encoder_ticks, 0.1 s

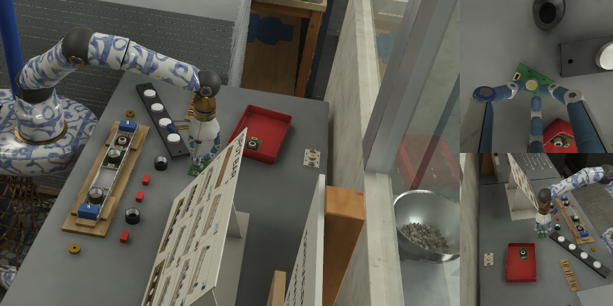R joints 41 41 43 78 -29 72 -75, 577 -137 35, 1 -1 -100, 19 98 0, 23, tips 0 -30 147, 12 7 146, -13 7 146. Torso joints 409. Base. Camera 653 -1353 1110, 0 76 -65, 99 8 10
2517,2513,2542,2936,1723,2863,1196,23,0,-30,147,12,7,146,-13,7,146,409,0,0,2048

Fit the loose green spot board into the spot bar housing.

2516,2516,2540,2941,1721,2855,1198,22,0,-31,147,13,7,146,-13,7,146,409,0,0,2048
